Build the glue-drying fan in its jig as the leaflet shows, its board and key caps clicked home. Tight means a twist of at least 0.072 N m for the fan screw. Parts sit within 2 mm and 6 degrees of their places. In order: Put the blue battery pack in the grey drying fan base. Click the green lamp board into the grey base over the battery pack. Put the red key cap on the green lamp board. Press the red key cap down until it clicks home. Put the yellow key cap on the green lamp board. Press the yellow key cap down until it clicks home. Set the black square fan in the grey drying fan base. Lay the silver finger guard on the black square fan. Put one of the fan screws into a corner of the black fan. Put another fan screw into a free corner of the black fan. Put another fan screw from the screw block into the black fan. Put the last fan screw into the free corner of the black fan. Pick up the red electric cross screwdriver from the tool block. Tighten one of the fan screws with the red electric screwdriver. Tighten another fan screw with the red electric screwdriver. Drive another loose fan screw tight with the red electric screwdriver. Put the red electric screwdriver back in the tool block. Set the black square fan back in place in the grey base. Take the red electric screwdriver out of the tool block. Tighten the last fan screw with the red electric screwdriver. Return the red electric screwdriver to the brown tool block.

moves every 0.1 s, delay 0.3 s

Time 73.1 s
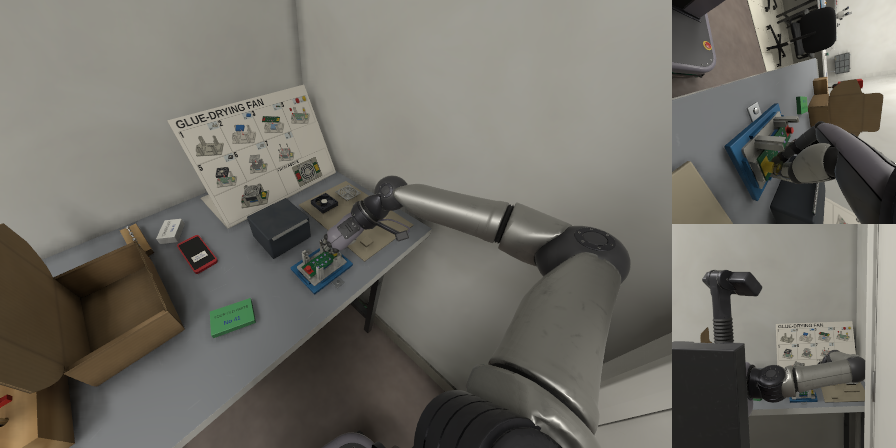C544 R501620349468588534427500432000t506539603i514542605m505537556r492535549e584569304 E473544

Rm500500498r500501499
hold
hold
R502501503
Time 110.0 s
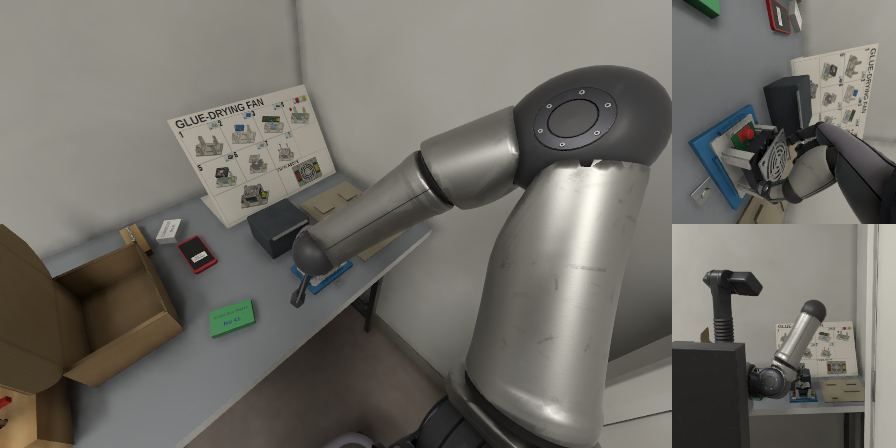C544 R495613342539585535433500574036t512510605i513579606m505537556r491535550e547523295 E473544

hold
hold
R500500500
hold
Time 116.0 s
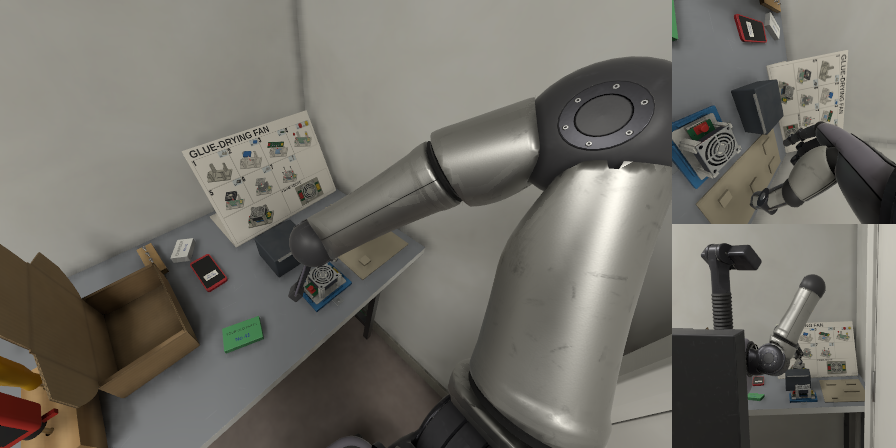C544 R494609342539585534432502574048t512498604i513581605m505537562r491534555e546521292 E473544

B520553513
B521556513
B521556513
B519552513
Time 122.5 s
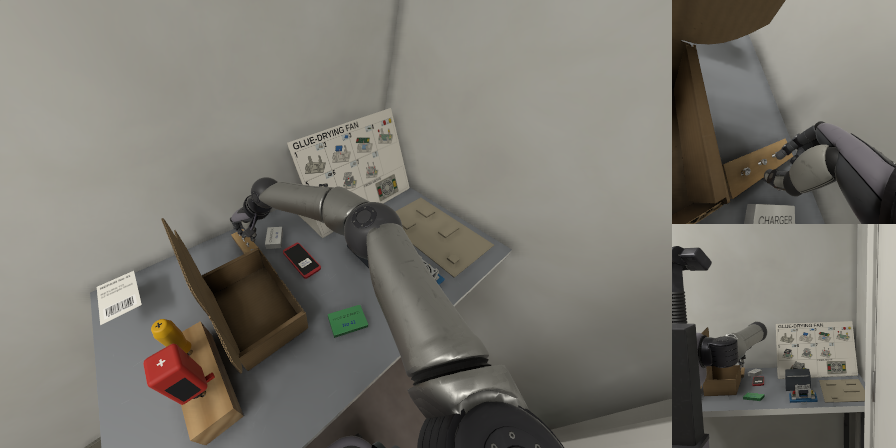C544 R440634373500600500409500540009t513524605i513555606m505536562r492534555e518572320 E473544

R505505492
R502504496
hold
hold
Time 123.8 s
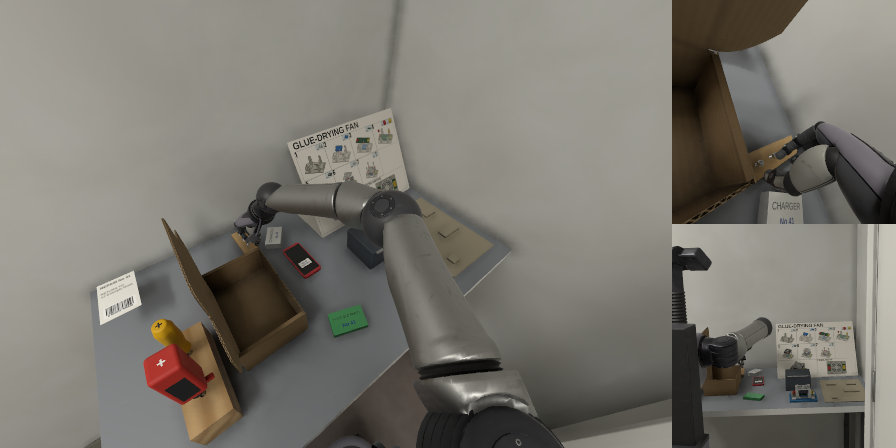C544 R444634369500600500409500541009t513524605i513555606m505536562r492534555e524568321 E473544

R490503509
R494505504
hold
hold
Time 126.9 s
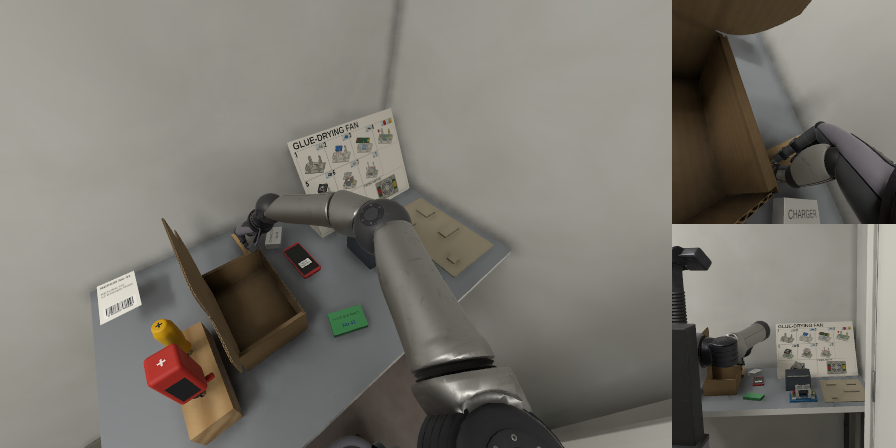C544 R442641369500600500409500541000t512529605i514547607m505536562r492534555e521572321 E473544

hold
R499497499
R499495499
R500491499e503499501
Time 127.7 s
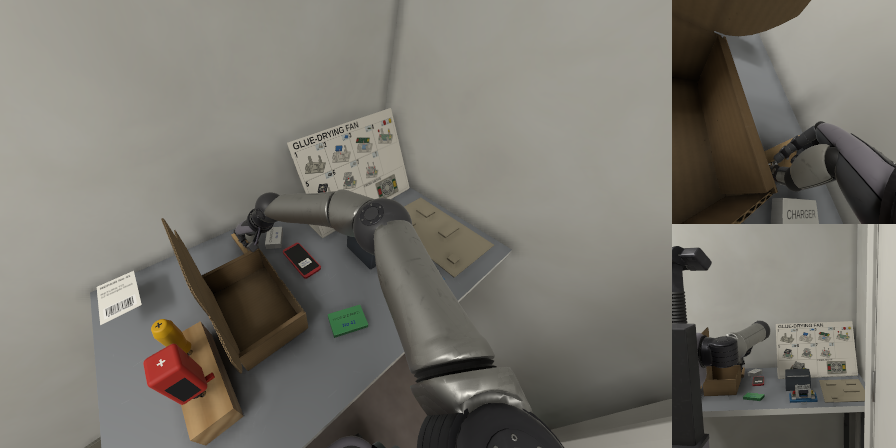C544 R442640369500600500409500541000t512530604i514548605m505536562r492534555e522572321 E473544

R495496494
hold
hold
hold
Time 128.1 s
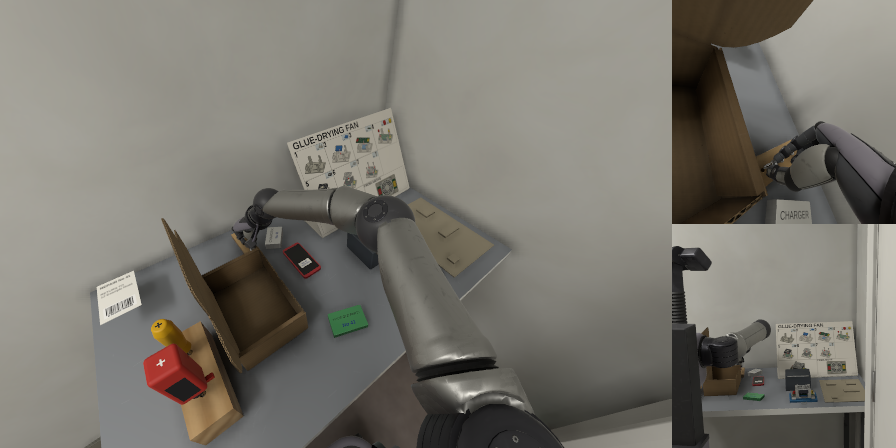C544 R441637368500600500409500541000t512530604i514548605m505536562r492534555e522570321 E473544

hold
R510490499500497500500
R523481499500494500500
R541476500500490500500
R555476500499487499500
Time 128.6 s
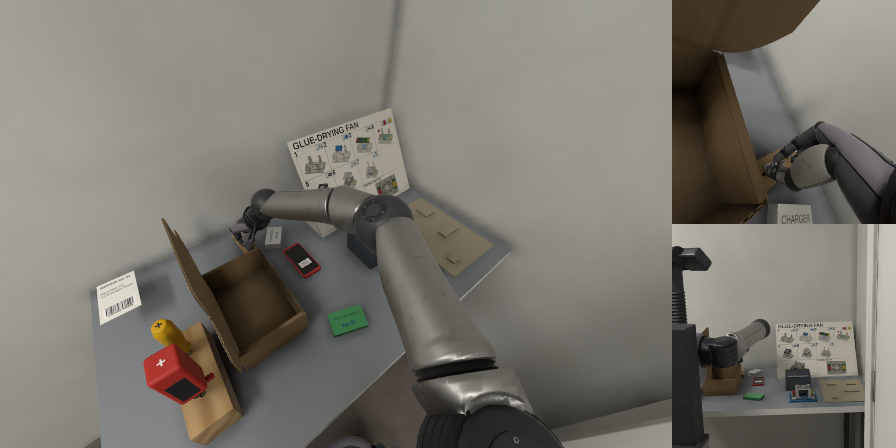C544 R441637367500600500409500541000t512530604i514548605m505536562r492534555e522569321 E473544

R562476500499485498500
R564477500499485498500
R565477500499485498500e552501494
R565477500498484498500e549505491
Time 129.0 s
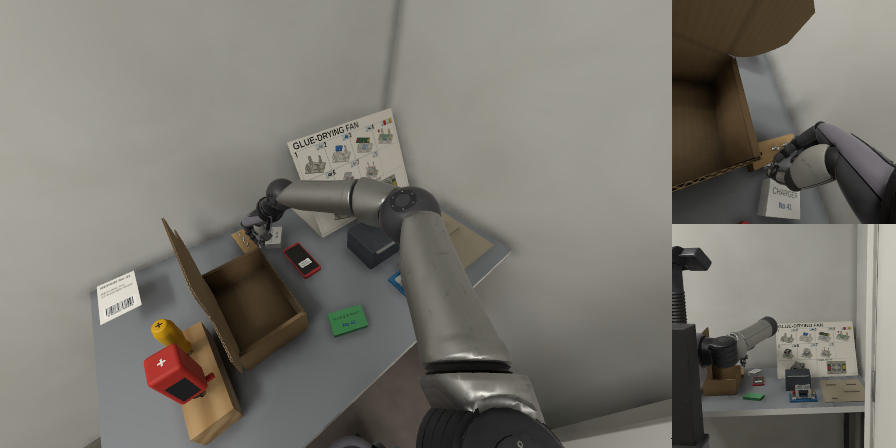C544 R455630368501600500405501530000t512530604i514548605m505536562r492534555e538566322 E473544

R566477500498484498500e544505490
R566477500498484498500e539502488
R565477499498484499500
R565477499499484498500
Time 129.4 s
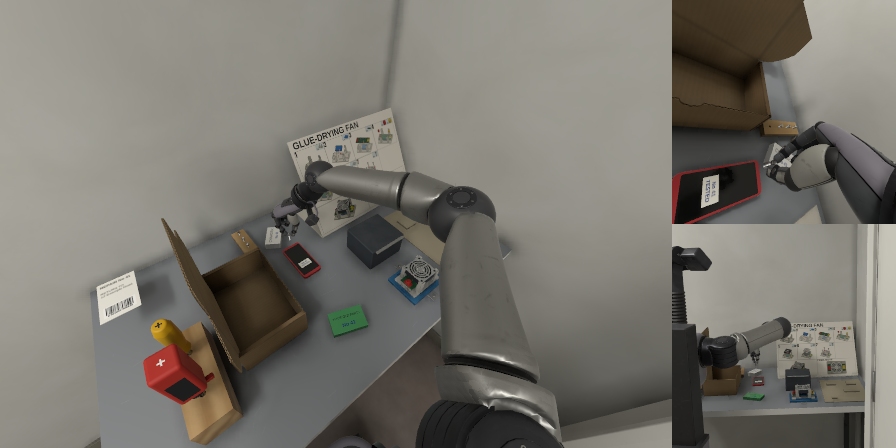C544 R477622368503600499401503513000t512530604i514548605m505536562r492534555e555567319 E473544

R565477500499484498500
R566479499499484498500
R565487493498484498500
R564497485498484498500
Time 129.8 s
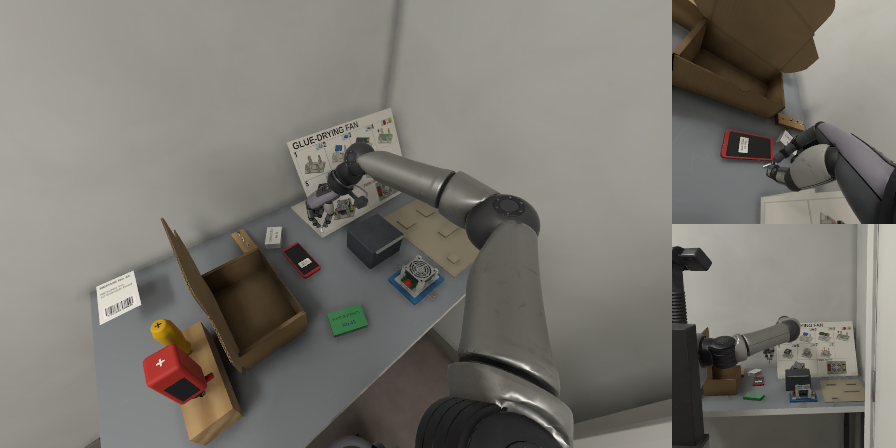C544 R499615369505600499400504494000t512530604i514548605m505536562r492534555e566566315 E473544

R561509476499484498500
R557519469499484497500
R553526465499484497500
R550528465499484497500
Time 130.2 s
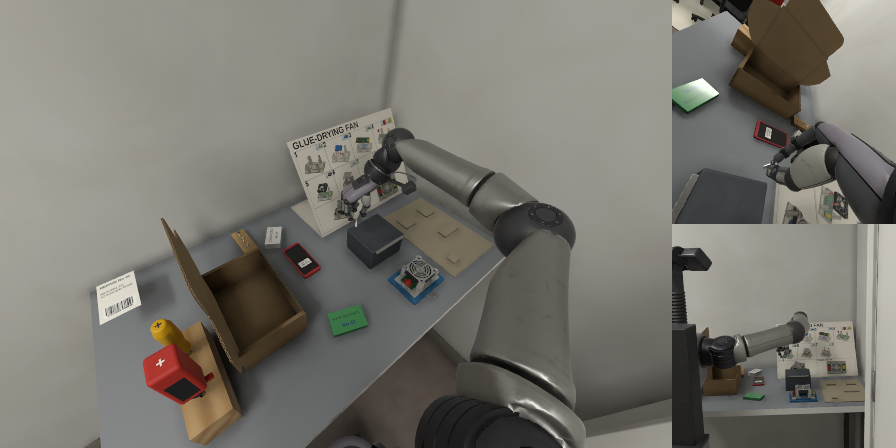C544 R521611366506600499403506476000t512530604i514548605m505536562r492534555e576567309 E473544

R545527468499486498500
R539525472499488499500
R527523480499492499500
R515520488500495499500
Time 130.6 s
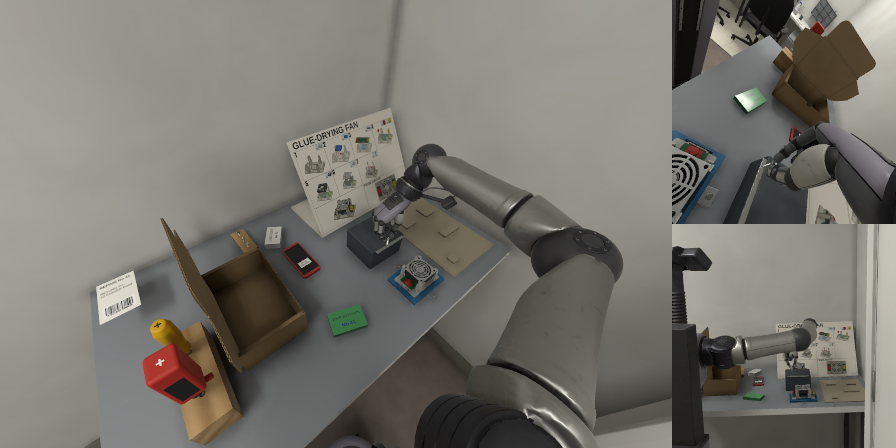C544 R539620356509600500409508459000t512530604i514548605m505536562r492534555e587573301 E473544

R506514494
hold
R500502499
hold
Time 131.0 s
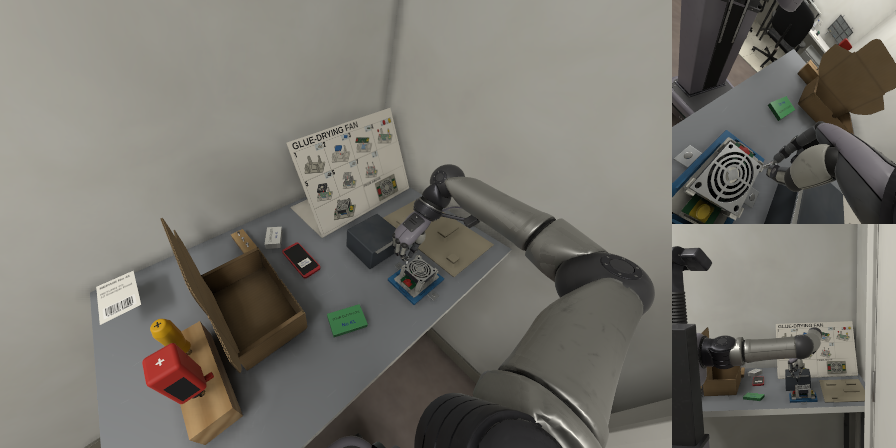C544 R548627349510599500414509450000t512530604i514548605m505536562r492534555e591576296 E473544

hold
hold
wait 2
R499499500
hold
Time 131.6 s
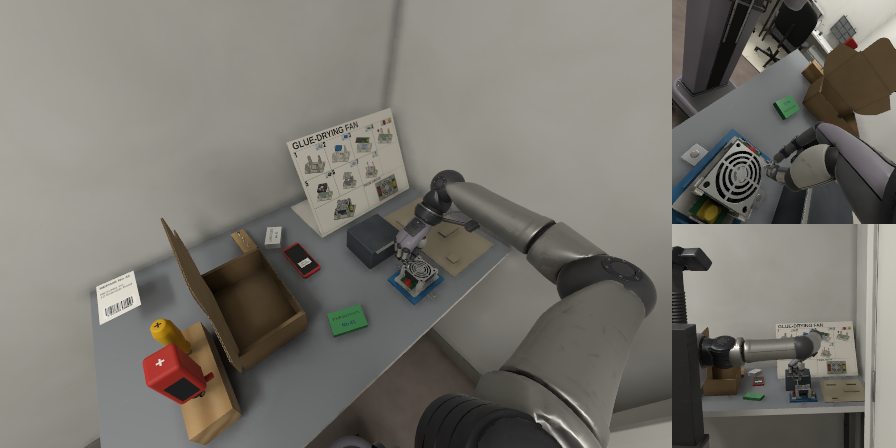C544 R549629349511599500414509450000t512530604i514548605m505536562r492534555e591576296 E473544

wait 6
R498500499
hold
R498500499
R498500500
hold
hold
hold
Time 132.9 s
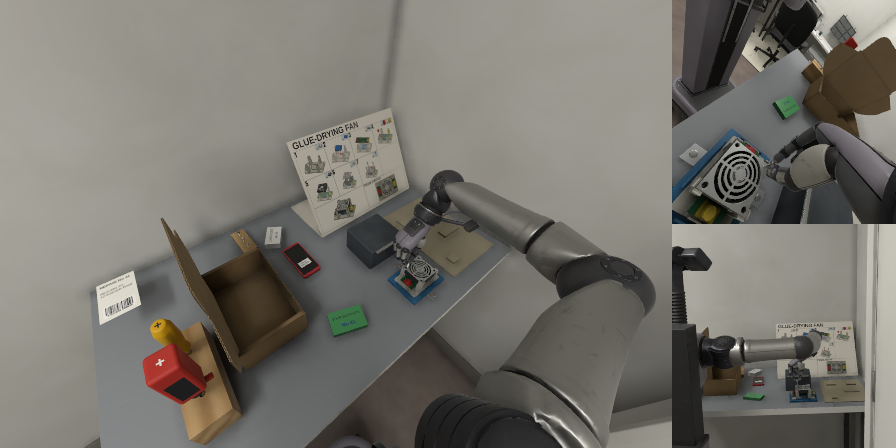C544 R548629349511599500414509450000t512530604i514548605m505536562r492534555e591576296 E473544

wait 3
R499500499
hold
R499501499
R499501499
R499501499
R499501499
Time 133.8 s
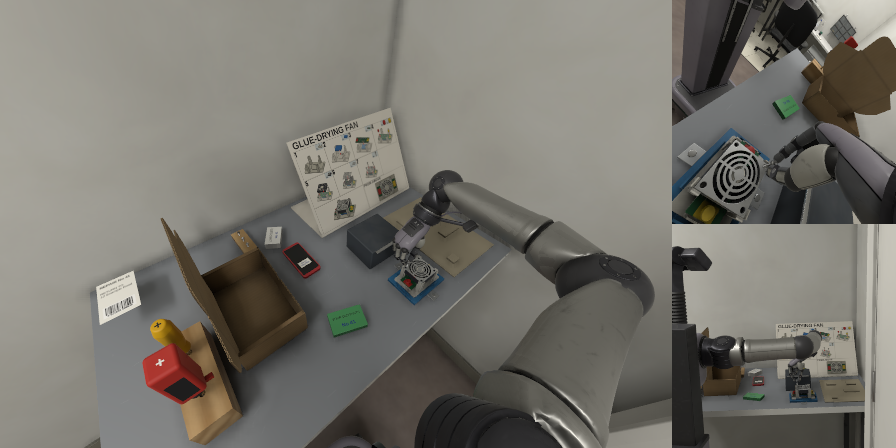C544 R548629349511599500414509450000t512530604i514548605m505536562r492534555e591576296 E473544

R499501499
hold
hold
hold
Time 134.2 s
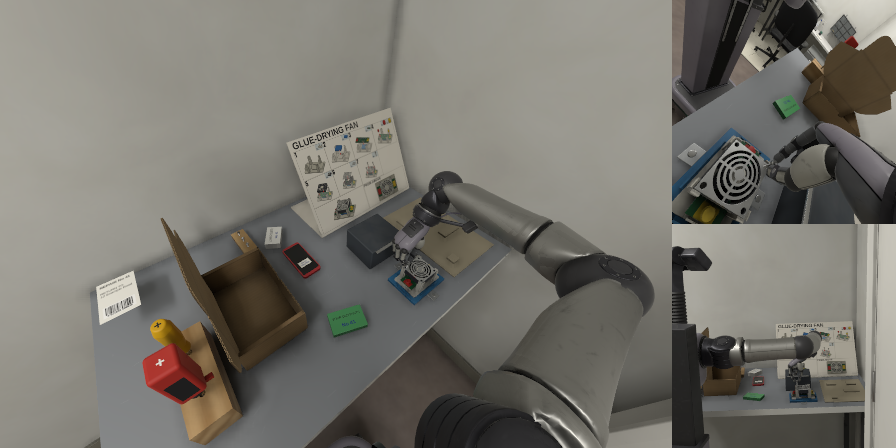C544 R548630349511599500414509450000t512530604i514548605m505536562r492534555e591576296 E473544

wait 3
R499501500
R499502500
R499505499
R500506499
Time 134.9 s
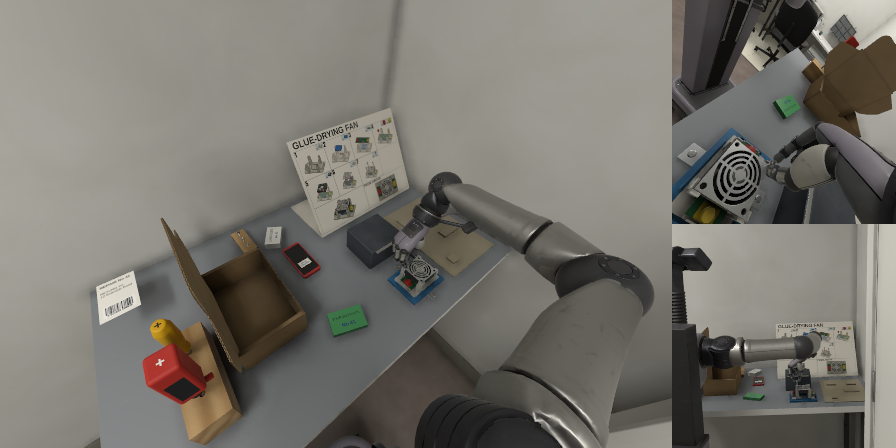C544 R548630349511599500414509450000t512530604i514548605m505536562r492534555e591576297 E473544

R500506499
R500505500
R499504500
R499503499
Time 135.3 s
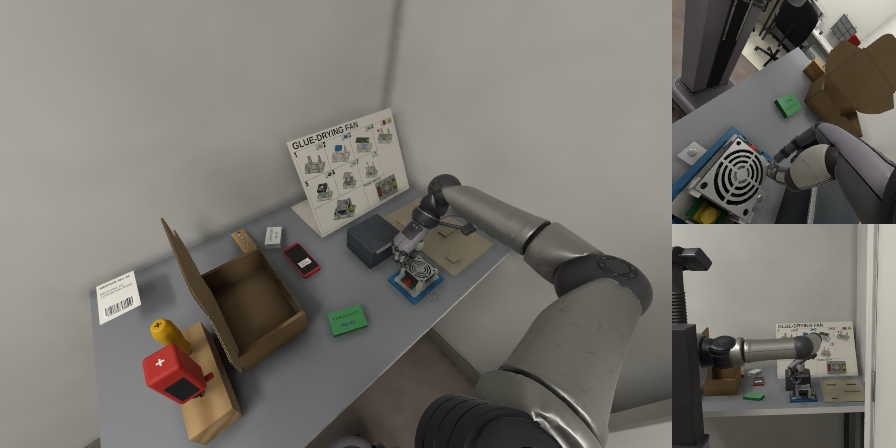C544 R548632349511599500414509450000t512530604i514548605m505536562r492534555e591576297 E473544

hold
R499500499
hold
hold
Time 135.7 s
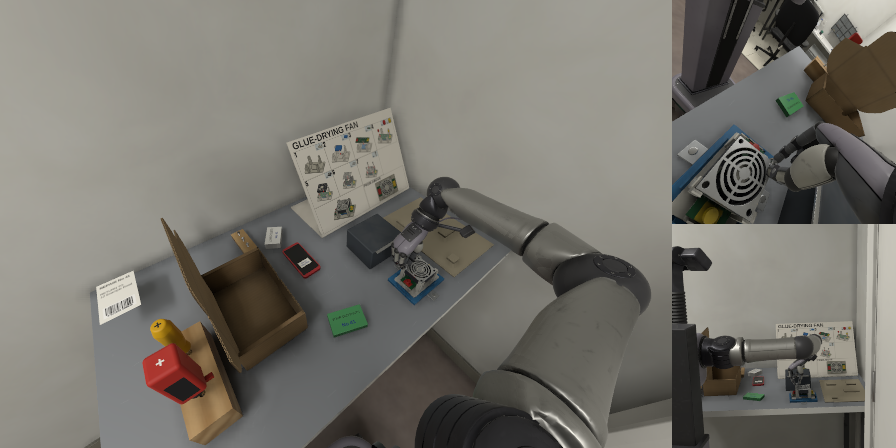C544 R548633349511599500414509450000t512530604i514548605m505536562r492534555e591576297 E473544

R499500500t501501500i500499500
Rt500501500i500501500
Rt500498500i500502500
R500499499t500497500i500503500
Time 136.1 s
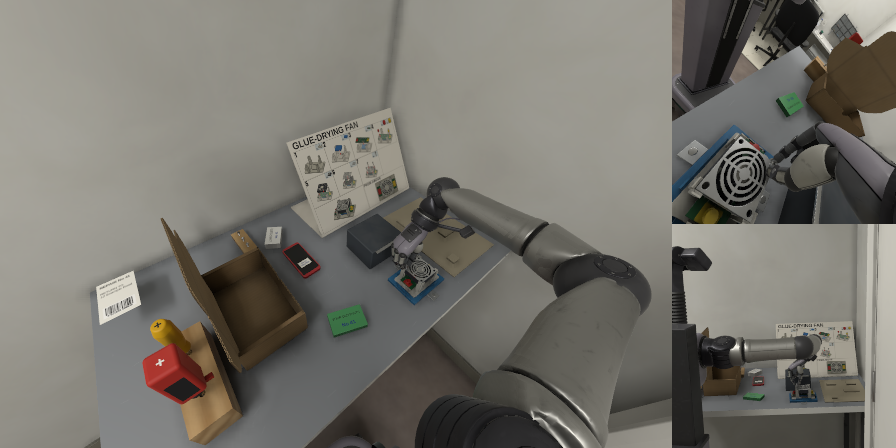C544 R548633349511599500414509450000t513529605i514548605m505536561r492534555e590576297 E473544

R500498499t500496500i499505500
R500496499t500496500
R499492499
R499490499i500502500m500500501r500500501
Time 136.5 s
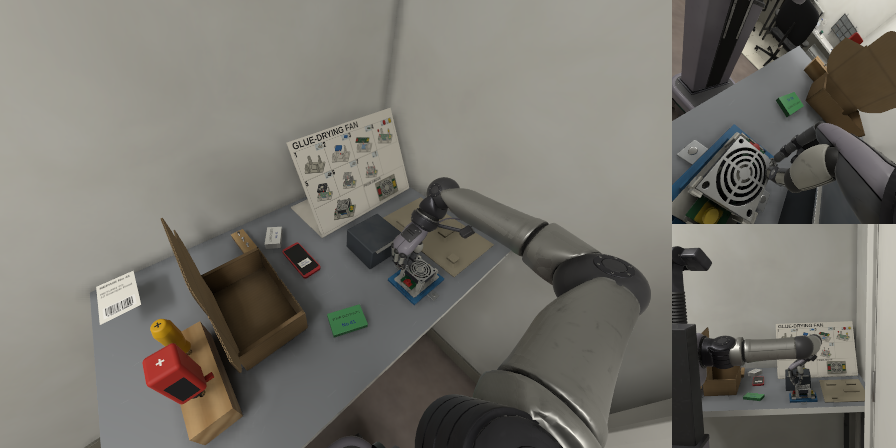C544 R548633349511599500414509450005t512526605i514550605m505536561r492534555e591576297 E473544

R499491499i500502500
hold
hold
R499499500
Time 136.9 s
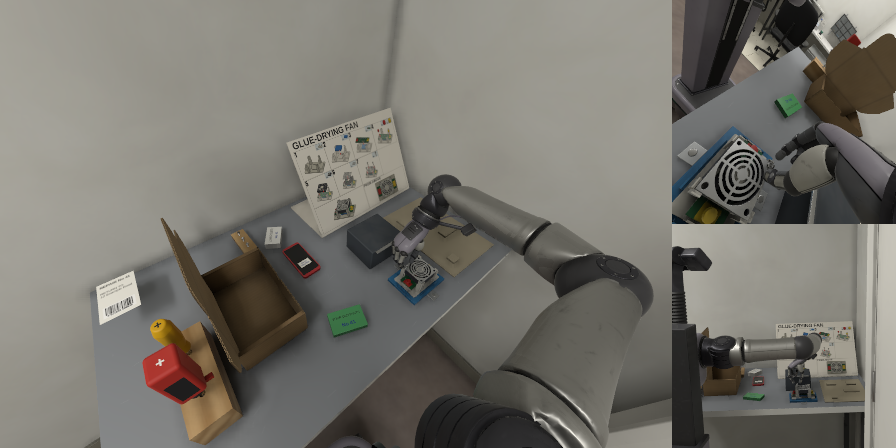C544 R548631349511599500414509450009t512524605i513553605m505537562r492534555e591576296 E473544

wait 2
R488491502500504500500
R475482505500509501500
R460473509500515501500
R451470511500519501500
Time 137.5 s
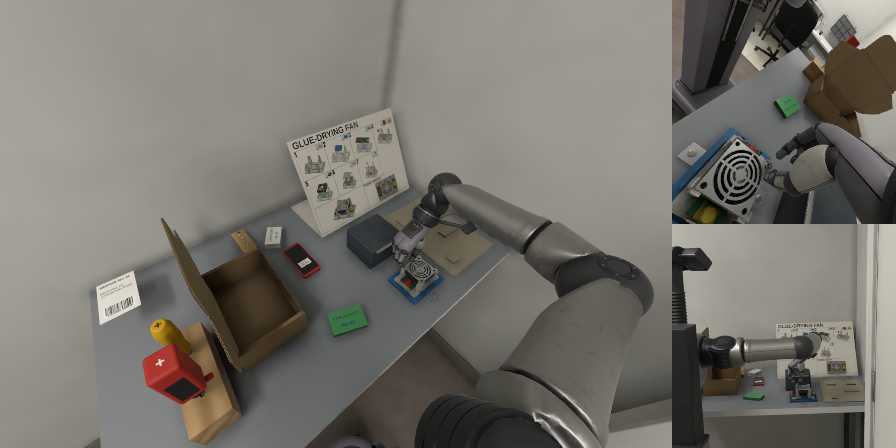C544 R548630349511599500414509450009t512524605i513554605m505537562r492534555e591576297 E473544

R445468512500521502500
R443467513500522502500e484491516
R441472513501522502500e482489516
R440480513501522502500e479490518
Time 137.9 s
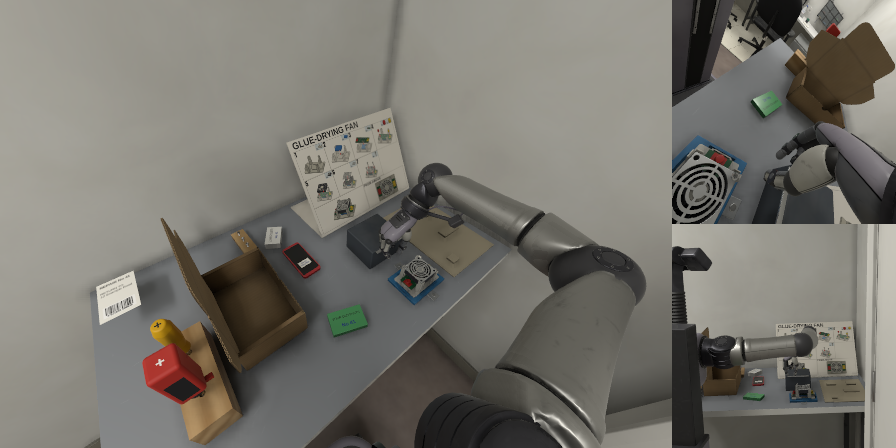C544 R535622352510600498406509466009t512524605i513554605m505537562r492534555e587572301 E473544

R438491513501523502500
R437502513501523502500
R437511514502523502500
R437516514502522501500
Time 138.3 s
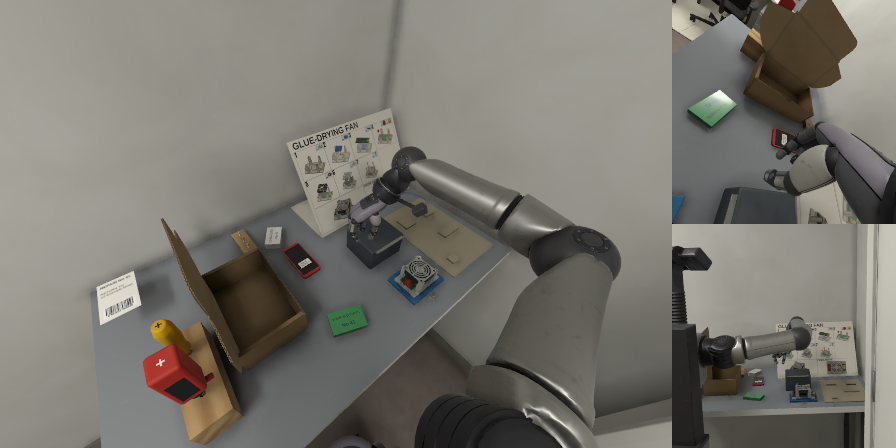C544 R515614357507600497401507491009t512524605i513554605m505537562r492534555e580569307 E473544

R437518514502522501500
R437518513502522501500
R438518514503522502500
R438518513503522502500e449495516
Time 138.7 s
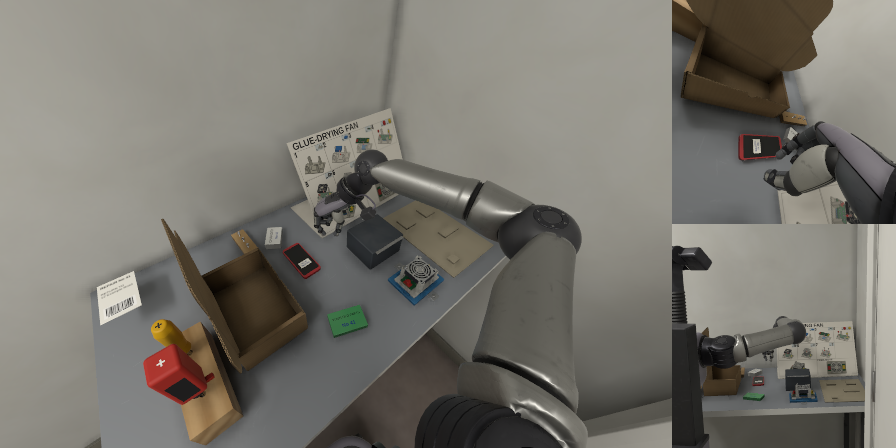C544 R493617362505600496402506518009t512524605i513554605m505537562r492534555e568566314 E473544

R438518514503522502500
R438518514502522501500
R438518514502522501500
R439518513502521501500
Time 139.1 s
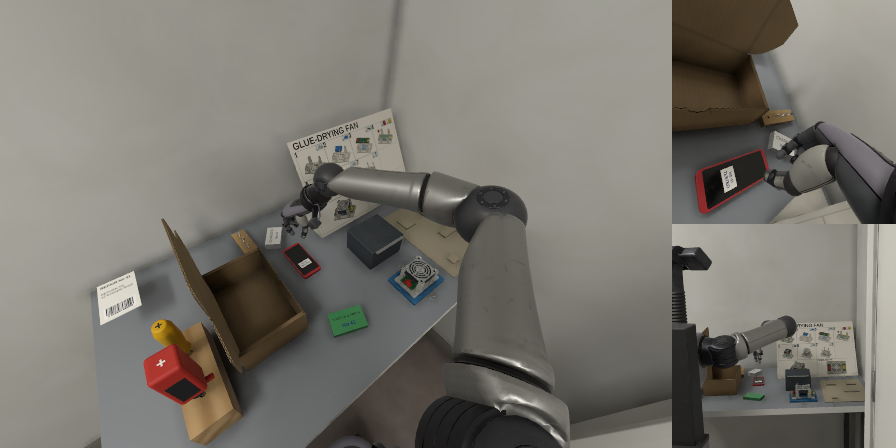C544 R472623366503600497410504542009t512524605i513554605m505537562r492534555e551563320 E473544

R443517512503520501500
R450515511503517501500
R464515508502513500500
R478516505502508500500
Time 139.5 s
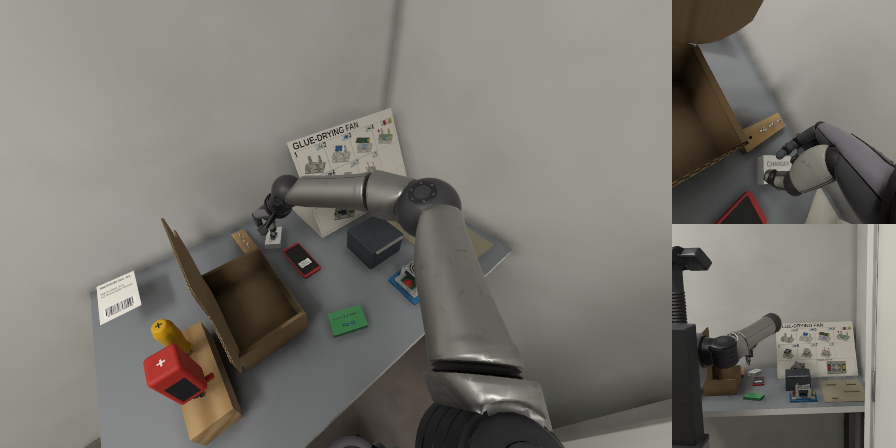C544 R451629371501600497423502564009t512524605i513554605m505537562r492534555e528563320 E473544

R490512503
hold
R499501500501501500500
hold
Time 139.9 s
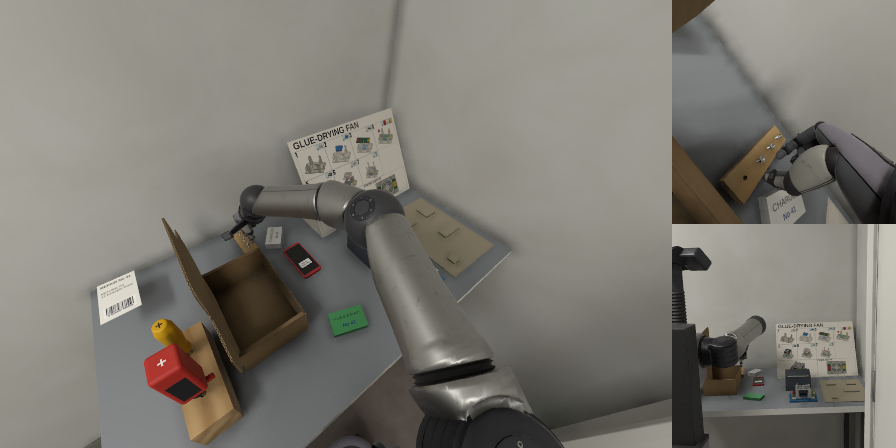C544 R440635373500600499433501574009t512524605i513554605m505537562r492534555e515568319 E473544

hold
hold
hold
hold
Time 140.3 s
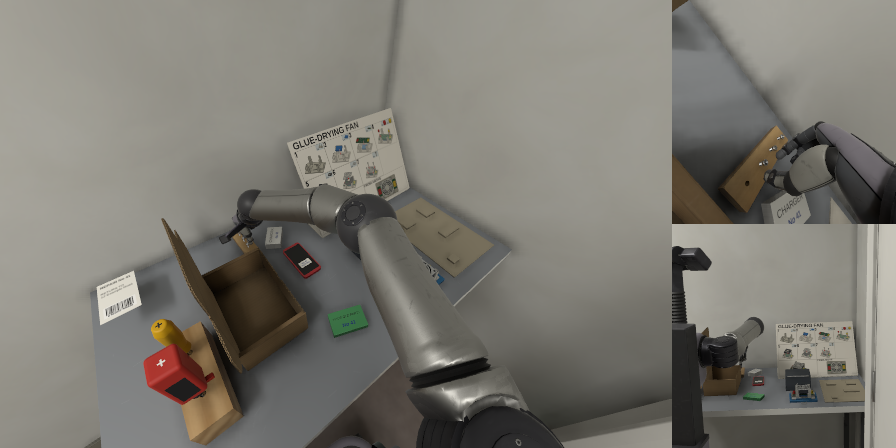C544 R439636374500600500434500575009t512524605i513554605m505537562r492534555e515568318 E473544

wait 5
R501499499
hold
hold
hold
hold
R497503499
R495507499
R495511499
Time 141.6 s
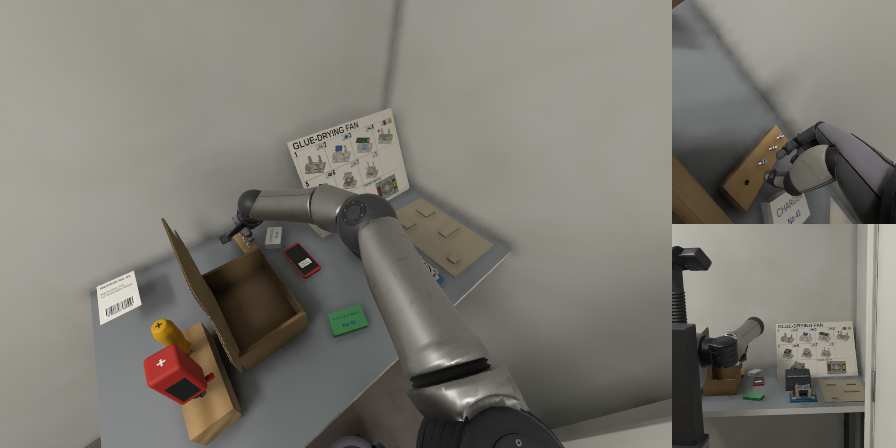C544 R439636374500600500434500575009t512524605i513554605m505537562r492534555e515568318 E473544

R496511500e495512500
R498509500e498510500
R499506499
R500504499
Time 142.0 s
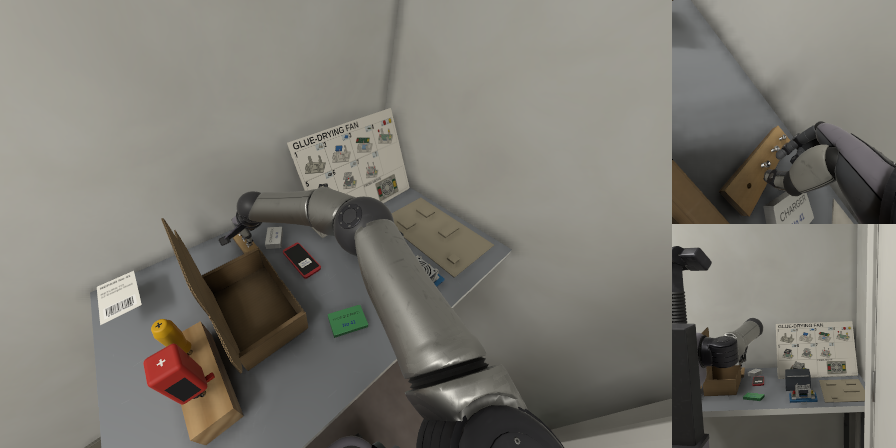C544 R438639374500600500434500575009t512524605i513554605m505537562r492534555e513570318 E473544

hold
hold
hold
Rt500505500i500497501
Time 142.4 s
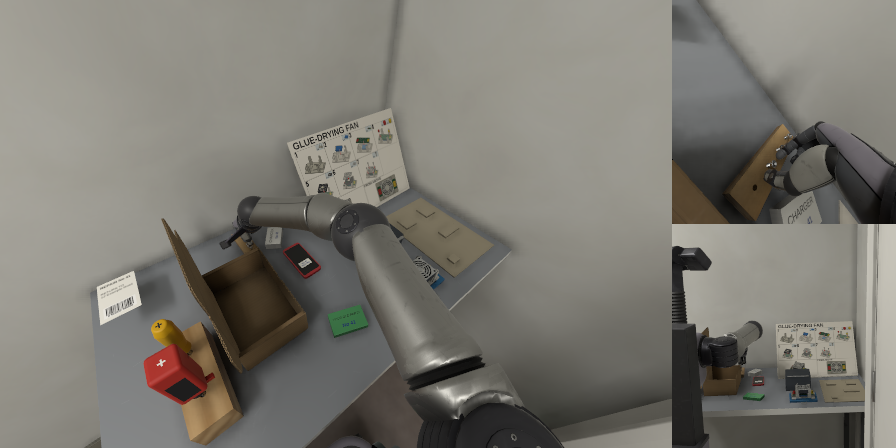C544 R438641374500600500434500575009t512524605i513554605m505537562r492534555e513572318 E473544

Rt500506500
R499499498t500506500i500495500
Rt500506500i500493500
Rt500505500i501493500
R500499499t500502499i500496499
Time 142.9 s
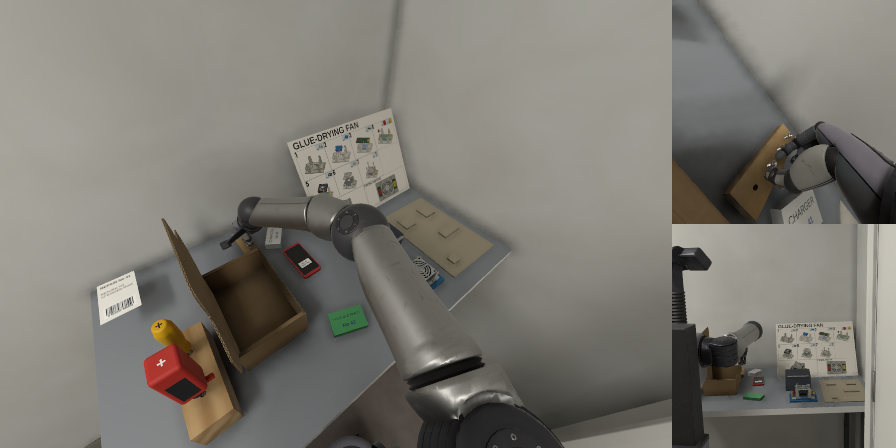C544 R438641374500600500434500575004t512528605i513552606m505537562r492534555e513572318 E473544

Ri501497498m500500499r500500499
Ri501497498
Ri500499499m500500498
Rt501504499i500500499r500500499
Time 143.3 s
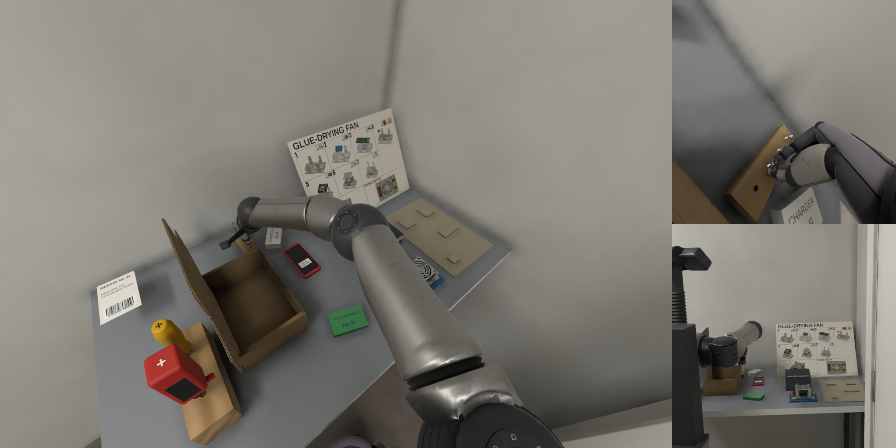C544 R438641374500600500434500575000t512530605i513547606m505537562r492534555e512572318 E473544

hold
hold
R500497499
R500495499
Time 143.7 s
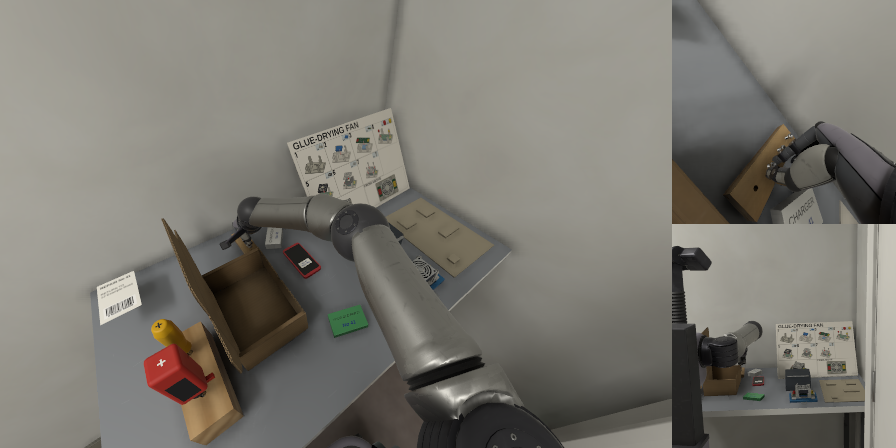C544 R438641374500600500434500575000t512528605i514546606m505537561r492534554e513572318 E473544

R500492499
R500489498
R499489498
R497490498
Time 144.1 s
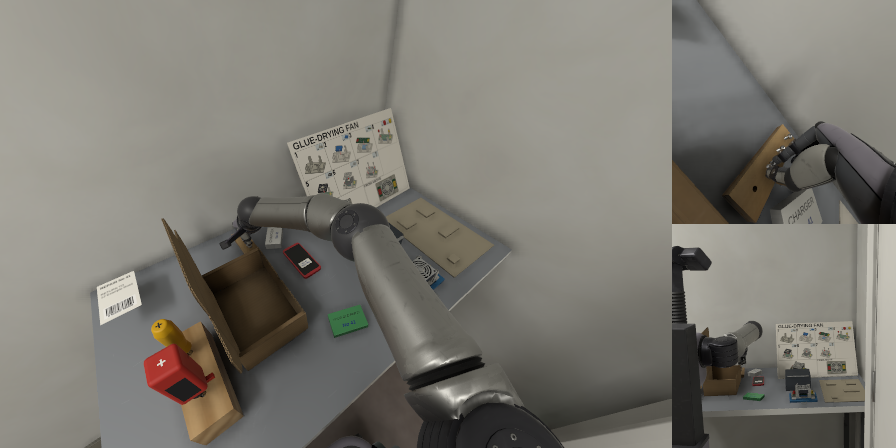C544 R438641374500600500434500575000t512528605i514546606m505537560r492534554e513572318 E473544

R495493497
R493495497
hold
R497498498
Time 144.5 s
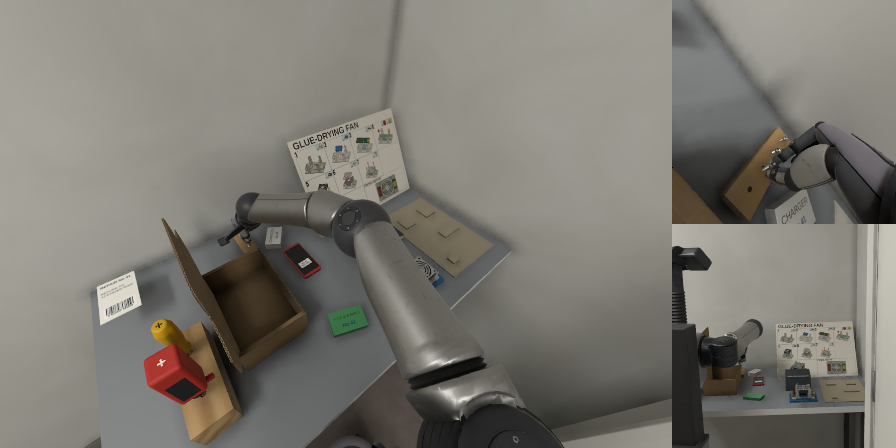C544 R437638374500600500434500575000t512528605i514545606m505537560r492534554e513570318 E473544

hold
hold
hold
R511491497500496500500
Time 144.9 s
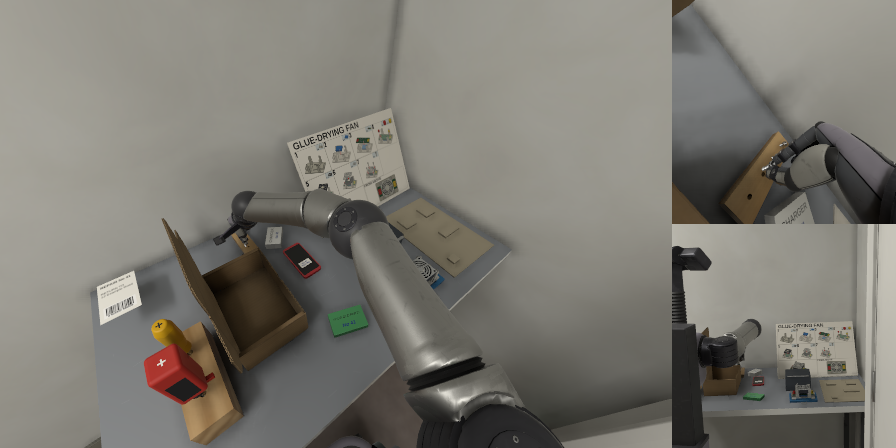C544 R436637374500600500434500575000t512528605i514545606m505537560r492534554e512570318 E473544

R523483496500492500500
R541477494500487500500
R553477491499484500500e566485509
R561478489499481500500e574489505
R564479489499480500500e574498501
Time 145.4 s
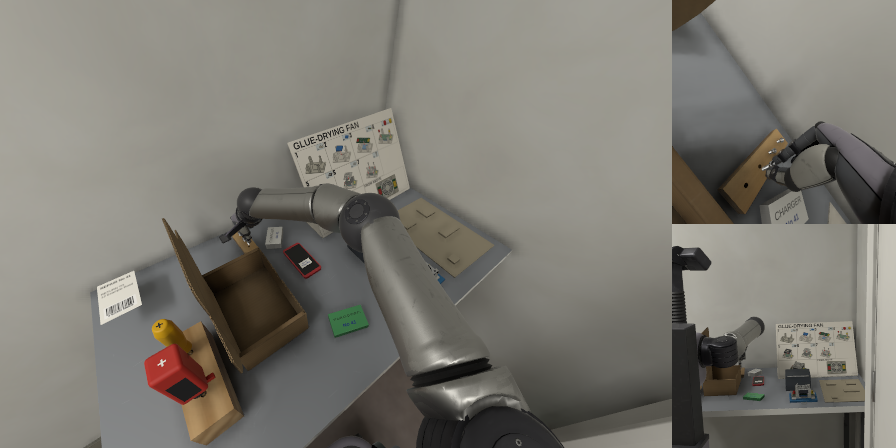C544 R442633373500600500428500570000t512528605i514545606m505537560r492534554e520566319 E473544

R565479489499479500500
R565479489499479500500
R565479489499479500500
R565479489499479500500
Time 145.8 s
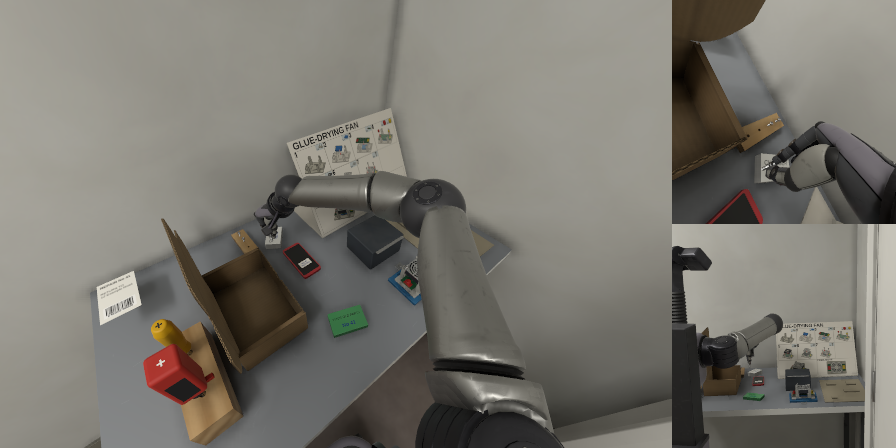C544 R463626370500600499415501552000t512528605i514545606m505537560r492534554e544563321 E473544

R565479489499479499500
R564479489499479499500
R564479489499479499500
R565479489499479500500
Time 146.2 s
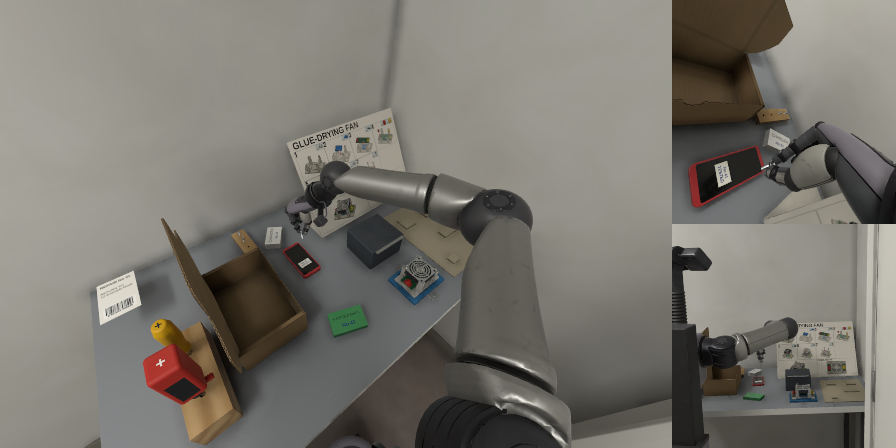C544 R485619367500600499405501530000t512528605i514545606m505537560r492534554e564565316 E473544

R565480489499479500500
R566484489499479500500
R566492489499479499500
R565502489499479499500
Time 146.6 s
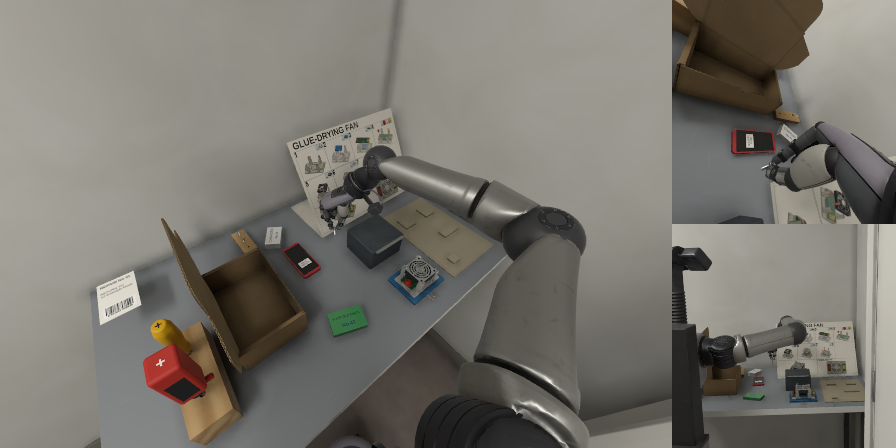C544 R507612364501600499400501507000t512528605i514545606m505537560r492534554e577568309 E473544

R564513490499479499500
R563521490499479499500t500505499i500499499
R562526490499479499500t500504500
R560527490499479499500t500504500
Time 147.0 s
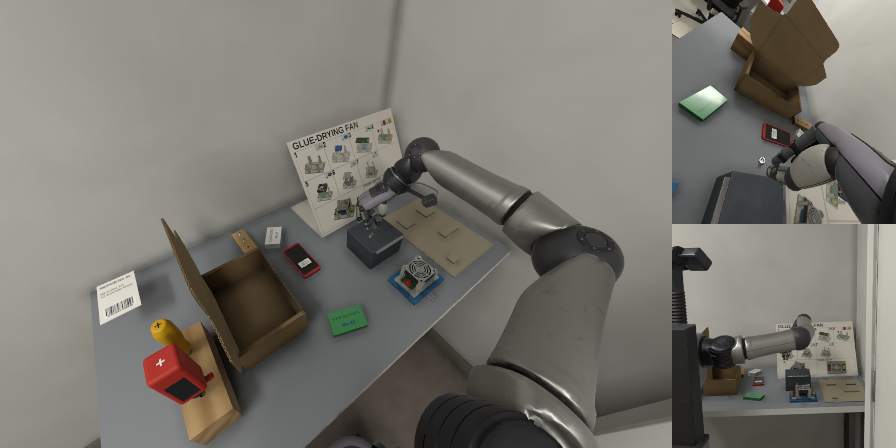C544 R529612360502600499402501483000t513531604i514543605m505537560r492534554e585571303 E473544

R555526491499481499500t500505500i500499500
R547523492500484499500t500505499
R532522494500489499500t500506499
R518520496
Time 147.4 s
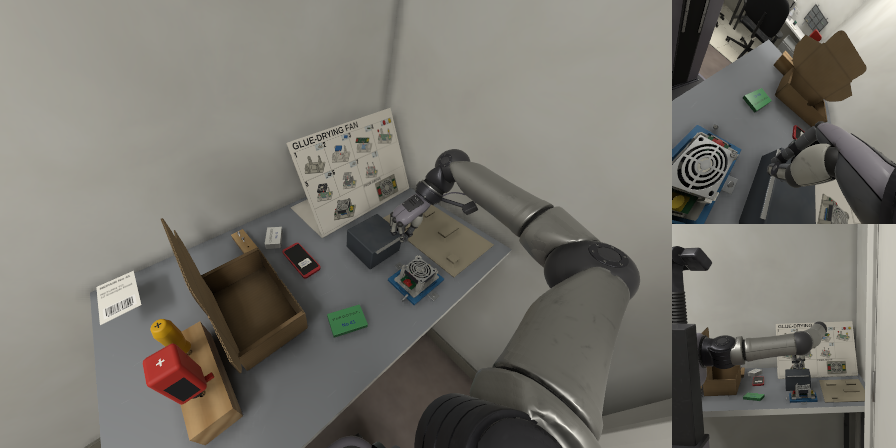C544 R549621358502600498409501459000t513533605i514542605m505537560r492534554e588574300 E473544

R508514498
R502507499500499499500t500503499
Rm500500501
Rr500500501
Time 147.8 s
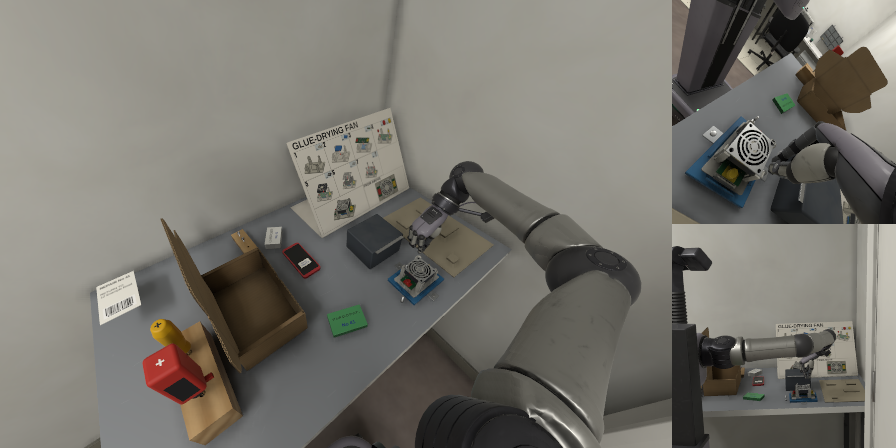C544 R558628356503600499413502451000t512535605i514544606m505537560r492534554e588575299 E473544

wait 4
R499499500
hold
Rr500500499
hold
R499499499
